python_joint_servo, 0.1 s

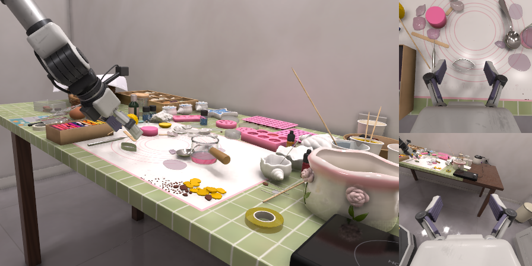R joints 139 50 97 61 -55 28, 608 -353 1007, 56 82 -14, 83 -53 19, 96. L joints 128 53 92 46 29 117, 576 665 802, 47 46 -75, 70 -71 0, 80. Torso joints 579. Camera 721 -111 1012, 5 96 -26, 100 -4 5
right.servo_j([2.424, 0.877, 1.695, 1.073, -0.967, 0.484])
right.gripper.move(0.096)
left.servo_j([2.232, 0.918, 1.599, 0.803, 0.509, 2.039])
left.gripper.move(0.080)
torso.move(0.579)

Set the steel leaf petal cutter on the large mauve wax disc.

left.servo_j([2.156, 0.895, 1.555, 0.748, 0.471, 2.127])
